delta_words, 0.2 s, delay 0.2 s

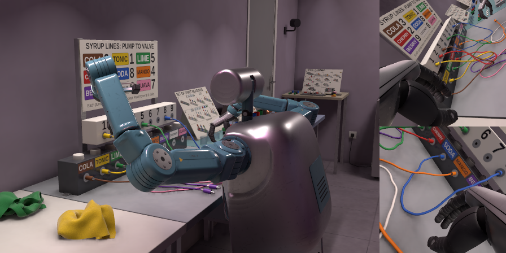R 137 421 1937, 0 100 1, -100 0 7, 24, tips 16 27 124, 23 67 125, 7 66 125. L -225 232 1254, 0 98 20, 16 19 -97, 24, tips 15 -27 124, 24 -66 125, 6 -67 125. Base. Camera 520, 0 18 98, 100 0 0

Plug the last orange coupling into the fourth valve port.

R right 40 down 22 away 33 tipnear 3 cw 10 tipleft 2 open 1t500501500i500501500m500500500 L away 1 tipaway 0 open 1t500500500i500500500m500500500 B500500500
